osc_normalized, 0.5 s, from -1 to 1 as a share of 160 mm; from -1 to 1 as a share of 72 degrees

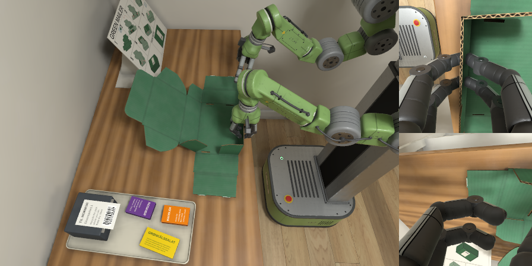R 473 -226 108, 24 -22 -94, 10 97 -21, 63, tips 18 25 94, 18 103 128, -18 104 128, -18 22 98. L 483 95 62, 0 0 -100, 100 -5 0, 0, tips 18 5 145, 18 -8 146, -18 -9 145, -18 4 145. Base. Camera 625 634 867, 1 -55 -83, -100 -2 0

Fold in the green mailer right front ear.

[-0.327, -0.025, -0.275, 0.037, 0.089, 0.005, 0.01, 0.000, 0.000, 0.000, 0.000, 0.000, 0.000, 0.000, 0.000, 0.000, 0.000, 0.000, 0.000, 0.002, -0.001, -0.005, 0.000, 0.000, 0.000, 1.00, 0.000, 0.000, 0.000, 0.000, 0.000, 0.000, 0.000, 0.000, 0.000, 0.000, 0.000, 0.000, 0.000, 0.000, 0.000]
